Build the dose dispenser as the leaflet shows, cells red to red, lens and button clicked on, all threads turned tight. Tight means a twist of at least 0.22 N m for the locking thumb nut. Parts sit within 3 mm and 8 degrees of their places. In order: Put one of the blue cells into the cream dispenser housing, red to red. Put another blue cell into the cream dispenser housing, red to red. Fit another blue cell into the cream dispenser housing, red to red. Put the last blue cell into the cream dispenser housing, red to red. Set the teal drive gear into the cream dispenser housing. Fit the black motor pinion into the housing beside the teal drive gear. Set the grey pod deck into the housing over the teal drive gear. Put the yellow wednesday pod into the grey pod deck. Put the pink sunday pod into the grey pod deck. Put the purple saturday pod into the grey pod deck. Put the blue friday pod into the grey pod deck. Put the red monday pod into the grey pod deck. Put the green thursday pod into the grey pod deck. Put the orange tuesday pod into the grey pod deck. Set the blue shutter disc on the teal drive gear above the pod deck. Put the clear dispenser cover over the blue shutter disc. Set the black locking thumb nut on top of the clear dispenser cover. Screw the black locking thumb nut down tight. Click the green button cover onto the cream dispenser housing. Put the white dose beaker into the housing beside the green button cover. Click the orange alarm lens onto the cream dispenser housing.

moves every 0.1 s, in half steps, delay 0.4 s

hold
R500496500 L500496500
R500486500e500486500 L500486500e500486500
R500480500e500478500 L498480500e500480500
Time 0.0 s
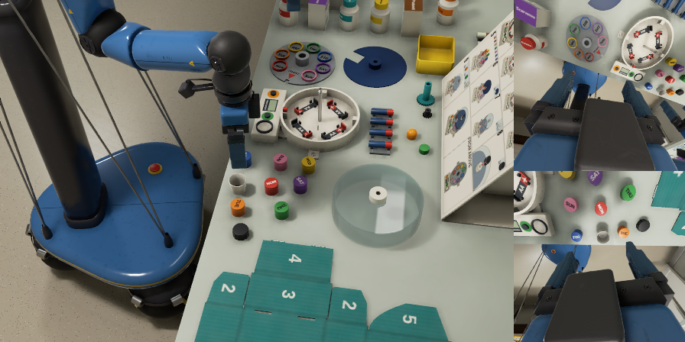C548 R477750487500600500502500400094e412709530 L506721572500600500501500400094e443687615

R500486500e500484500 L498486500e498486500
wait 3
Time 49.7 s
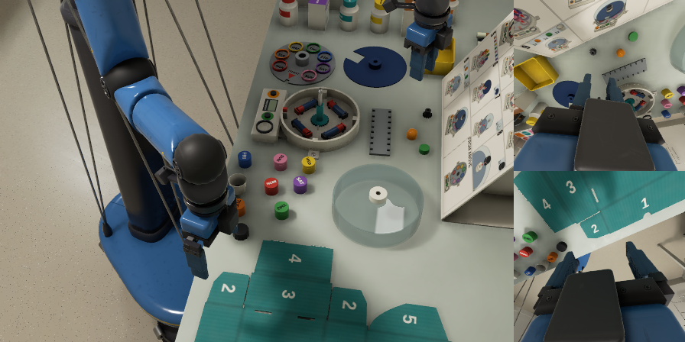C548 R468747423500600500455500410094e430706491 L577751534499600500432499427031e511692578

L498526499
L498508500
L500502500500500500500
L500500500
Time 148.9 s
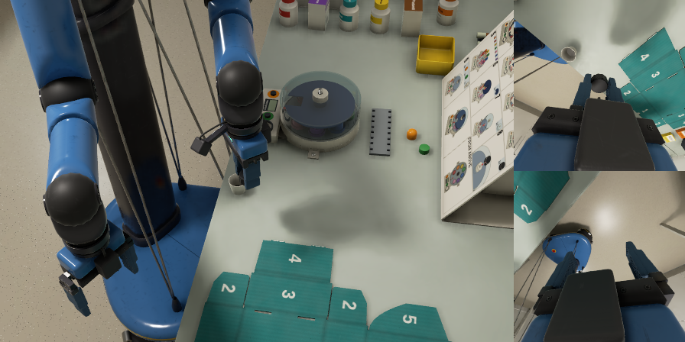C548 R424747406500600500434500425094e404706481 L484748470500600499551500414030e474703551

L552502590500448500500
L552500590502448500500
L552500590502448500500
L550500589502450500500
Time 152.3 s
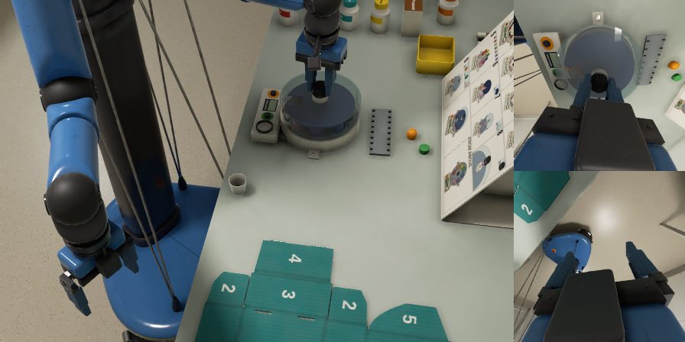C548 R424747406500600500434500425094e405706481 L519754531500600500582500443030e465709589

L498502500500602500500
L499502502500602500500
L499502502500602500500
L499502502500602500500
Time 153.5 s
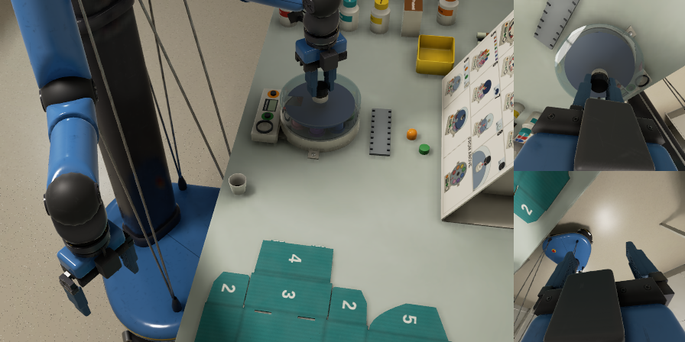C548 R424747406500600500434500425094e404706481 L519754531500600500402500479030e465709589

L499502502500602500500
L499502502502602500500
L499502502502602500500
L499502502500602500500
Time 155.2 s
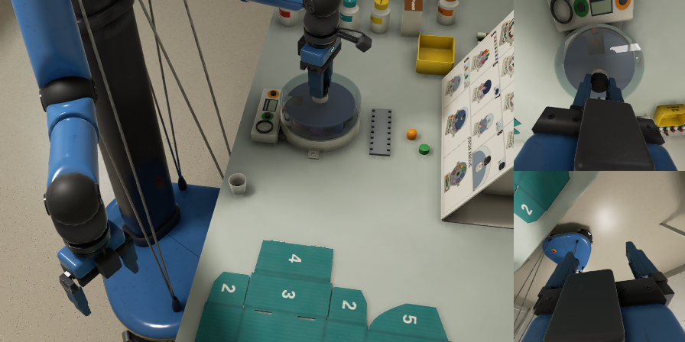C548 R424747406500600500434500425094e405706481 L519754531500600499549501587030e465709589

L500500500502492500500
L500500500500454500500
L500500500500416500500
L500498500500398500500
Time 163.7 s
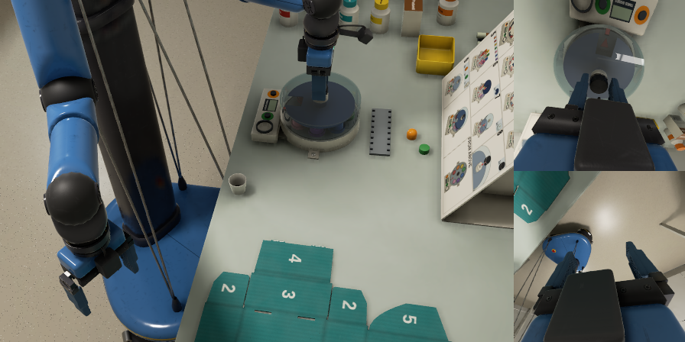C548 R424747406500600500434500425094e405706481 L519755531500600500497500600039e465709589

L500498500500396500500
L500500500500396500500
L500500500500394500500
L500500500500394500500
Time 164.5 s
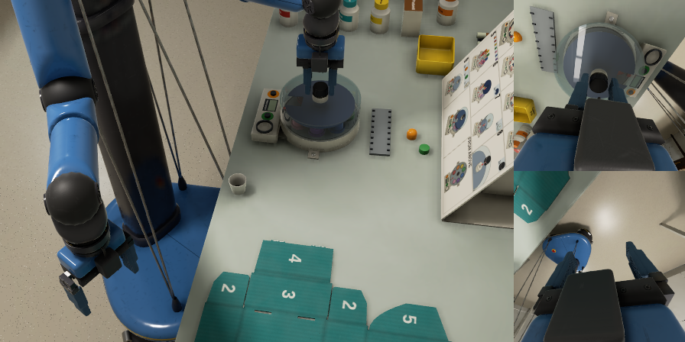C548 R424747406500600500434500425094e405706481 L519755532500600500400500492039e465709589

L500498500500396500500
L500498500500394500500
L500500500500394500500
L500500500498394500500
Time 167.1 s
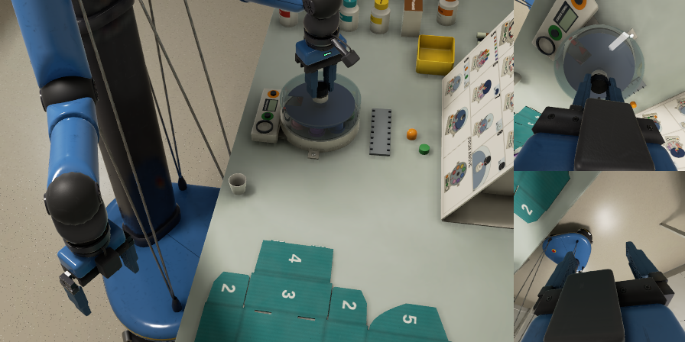C548 R424747406500600500434500425094e405706481 L519755532500600500590500544030e465709589

L498500500500606500500
L498500500500606500500
L498500500500604500500
L498500500500604500500
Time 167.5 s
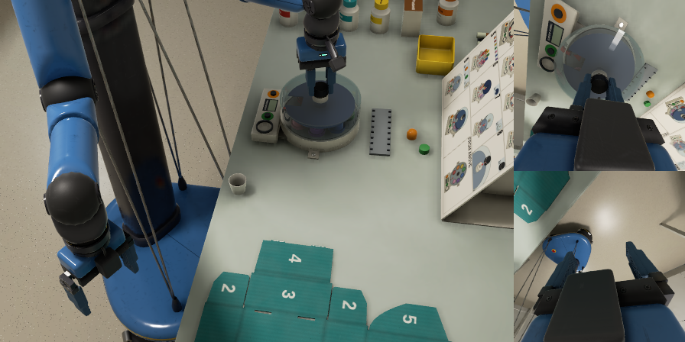C548 R424747406500600500434500425094e405706481 L519755532500600500600500492030e465709589

L498500500500606500500
L496500501500606500500
L496500501500606500500
L496500501500606500500
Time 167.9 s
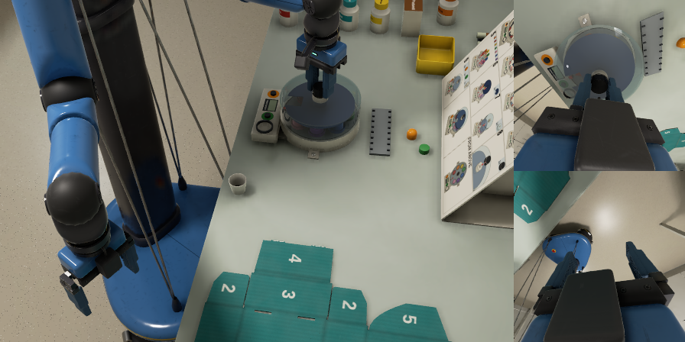C548 R424747406500600500434500425094e405706481 L520755532500600500563500422030e465709589

L496500501500606500500
L497500503500606502500
L497500503500604502500
L497500503500604500500
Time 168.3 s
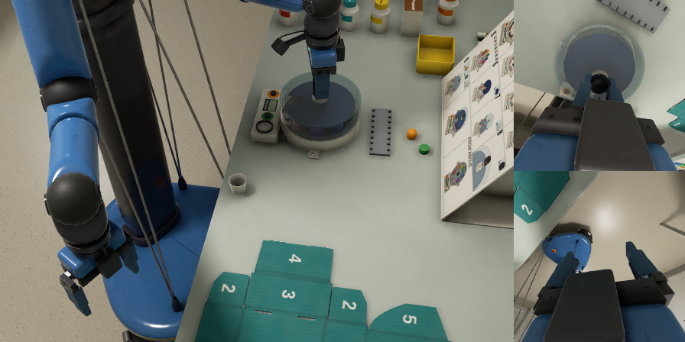C548 R424747406500600500434500425094e405706481 L520755531500600500486500401030e465709589

L497500503500606500500
L497500503500606500500
L499500502502606500500
L499500502502606500500
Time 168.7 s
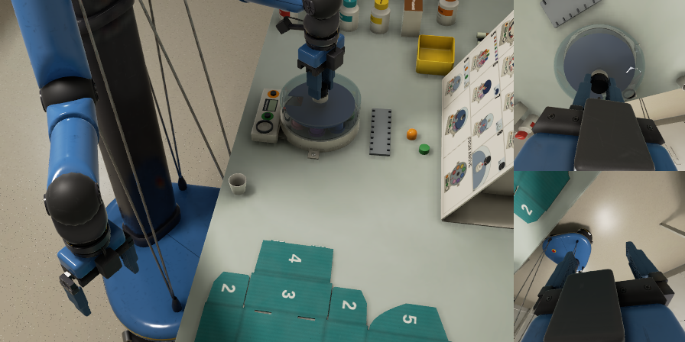C548 R424747406500600500434500425094e404706481 L520755531500600500419500441030e465709589

L499500502502604500500
L499500502502604500500
L499500502500606500500
L499500502500606500500
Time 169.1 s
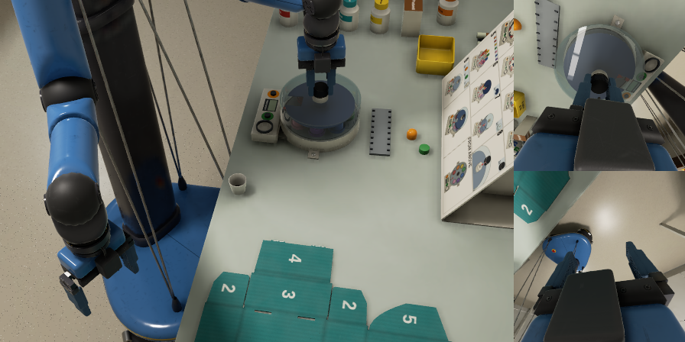C548 R424747406500600500434500425094e404706481 L519755531500600500402500519030e465709589

L499500502500606500500
L500500502500606500500
L500500502500606500500
L500500502500606500500
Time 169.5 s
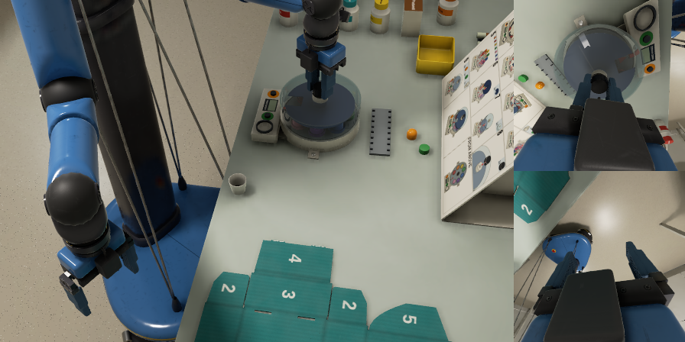C548 R424747406500600500434500425094e404706481 L519755531500600500446500584030e465709589

L500500502500580500500
L500500502500538500500
hold
hold
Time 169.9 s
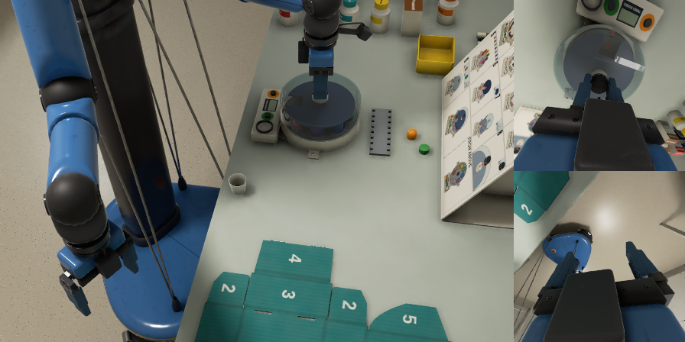C548 R424747406500600500434500425094e404706481 L519755531500600500524500597030e465709589

L500500500500500500510
L500500500500498500509
hold
hold
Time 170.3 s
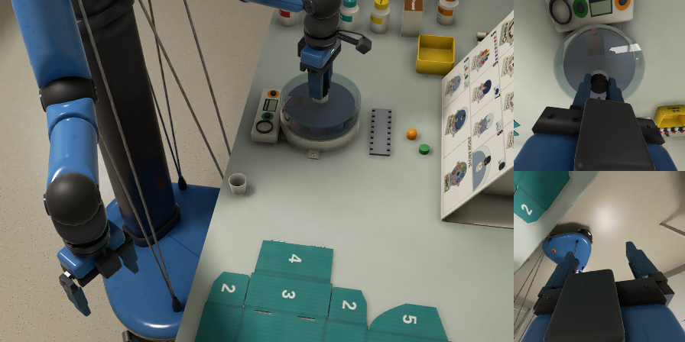C548 R424747406500600500434500425094e404706481 L519755531500600500549500587030e465709589

hold
hold
L500500500500494500500
L500500500500456500500
L500500500500416500500
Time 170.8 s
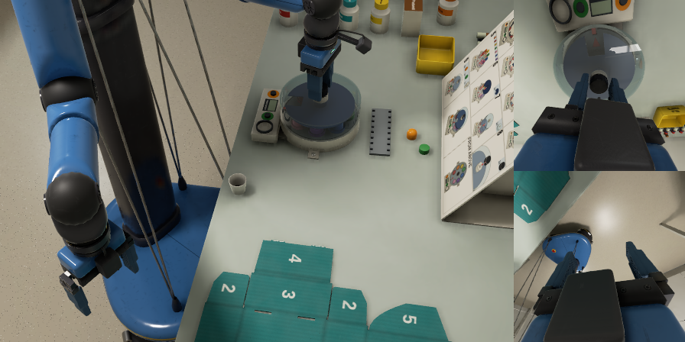C548 R424747406500600500434500425094e405706481 L519755531500600500549500587039e465709589

L500500500500398500500
L500500502500394500500
L499498502500394500500
L498498500500394500500
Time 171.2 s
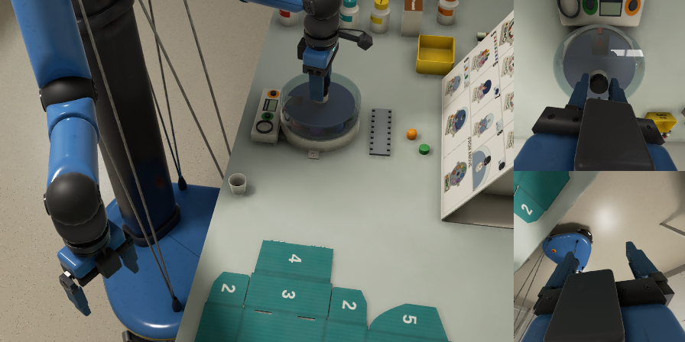C548 R424747406500600500434500425094e405706481 L519755531500600500517500598039e465709589

L500500500500396500500
L500500500500396500500
L500500500500394500500
L500500500500394500500
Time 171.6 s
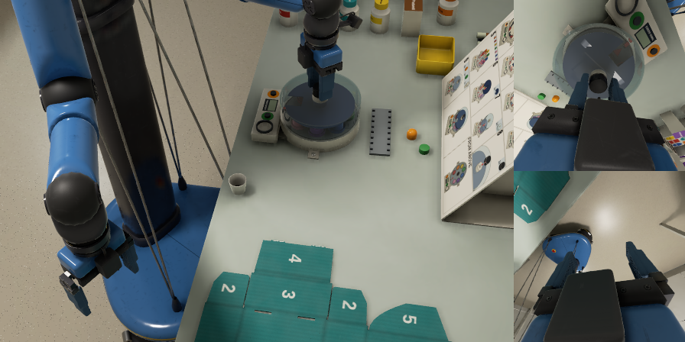C548 R424747406500600500434500425094e405706481 L519755532500600500440500580039e465709589

L500500500500394500500
L500500500500396500500
L500500500500396502500
L500498500500394502500
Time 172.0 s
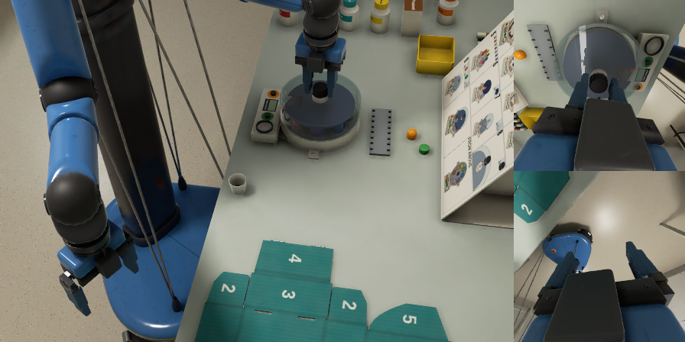C548 R424747406500600500434500425094e405706481 L519755532500600500401500512039e465709589

L500498500500394500500
L500500500500396500500
L500500500500396500500
L500500500500394500500
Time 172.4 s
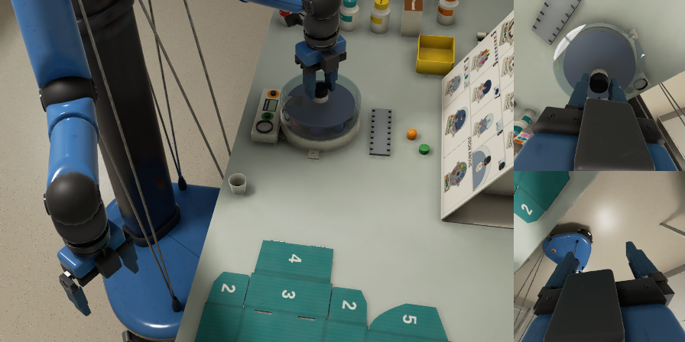C548 R424747406500600500434500425094e405706481 L519755532500600500423500436039e465709589

L500500500500394500500
L500500500500396500500
L500498500500394500500
L500498500500394500500
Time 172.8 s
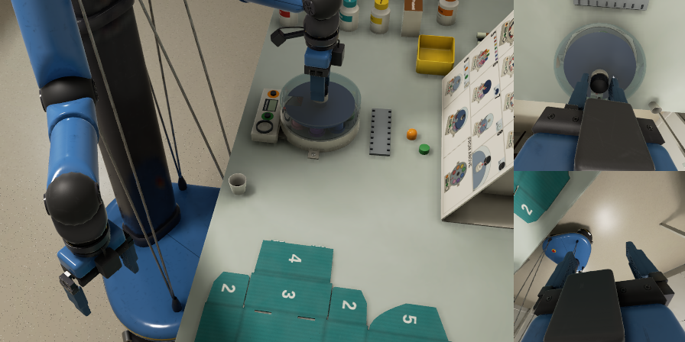C548 R424747406500600500434500425094e405706481 L519756531500600500493500400039e465709589

L500500500500396500500
L500500500500396500500
L500500500500394498500
L500500500500394498500
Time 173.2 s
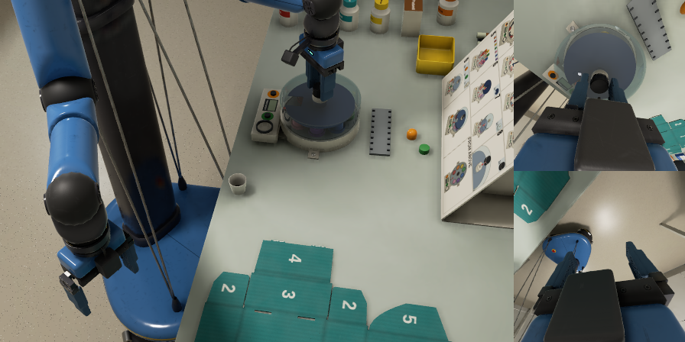C548 R424747406500600500434500425094e405706481 L519755531500600500568500426039e465709589

L499500502500396500500
L499498502500402500500
L500498500500440500500
L500500500500480500500
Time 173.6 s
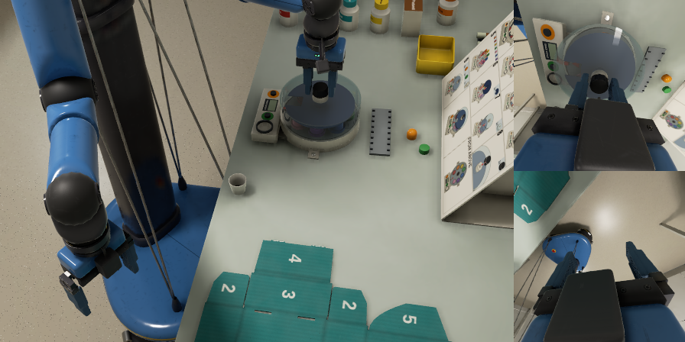C548 R424747406500600500434500425094e405706481 L519756531500600500600500499039e465709589

hold
L500500500500500500487
hold
hold
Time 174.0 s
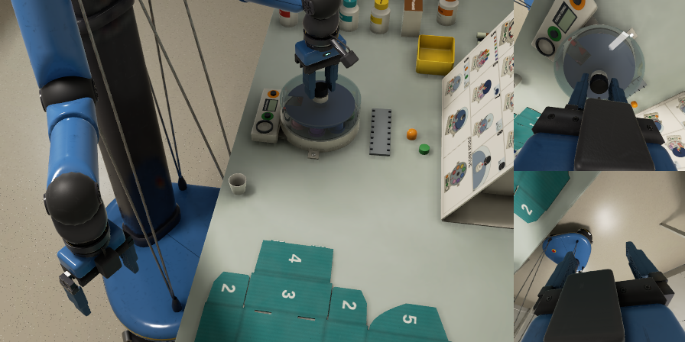C548 R424747406500600500434500425094e405706481 L519755532500600500590500544039e465709589

hold
L500500500500500500492
hold
L500500500500508500500
L500500500500546500500
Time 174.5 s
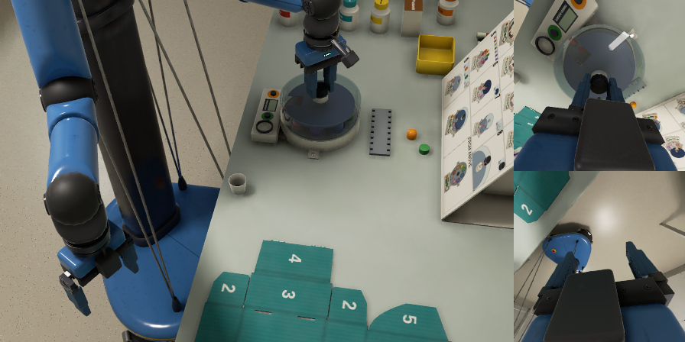C548 R424747406500600500434500425094e405706481 L519755532500600500590500544031e465709589

L500500500500586500500
L498500500500602500500
L498500500500604500500
L498500500500604500500
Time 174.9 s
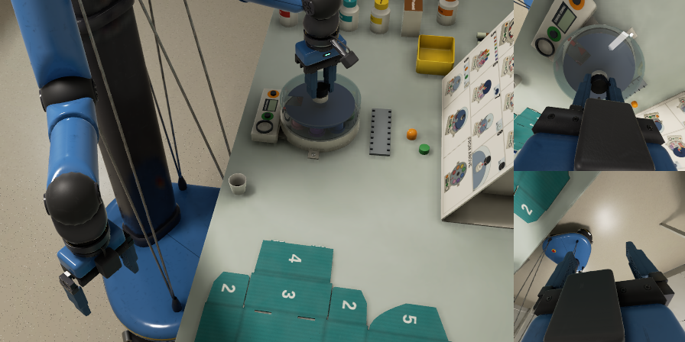C548 R424747406500600500434500425094e405706481 L519755532500600500595500530031e465709589

L498500500500606500500
L498500500500606500500
L498500500500606500500
L498500500500606500500
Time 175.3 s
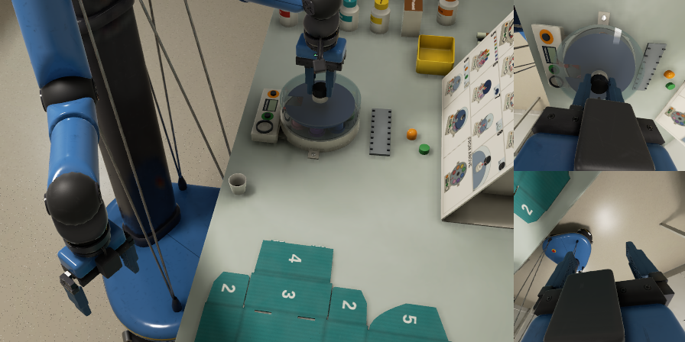C548 R424747406500600500434500425094e405706481 L519756532500600500588500453031e465709589

L496500501500606500500
L496500501500606500500
L496500501500606500500
L496500501500604500500
